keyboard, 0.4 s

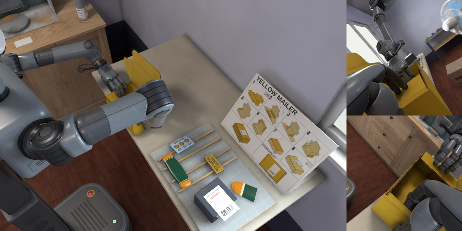R -144 1140 781, 10 99 -9, -70 13 70, 3, tips 18 23 125, 23 43 112, 6 43 108, -12 40 103. L -274 1094 934, 35 87 -35, -59 50 64, 57, tips 17 -10 124, 27 -84 125, 6 -84 124, -16 -84 121. Base. Camera 2019, 0 81 59, 100 0 0

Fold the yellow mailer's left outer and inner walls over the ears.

R> x3 L> d5 f12 w3 i7 e3 j6 x17 thumb 0 -9 0 index 0 2 0 middle 0 1 0 ring 1 12 0
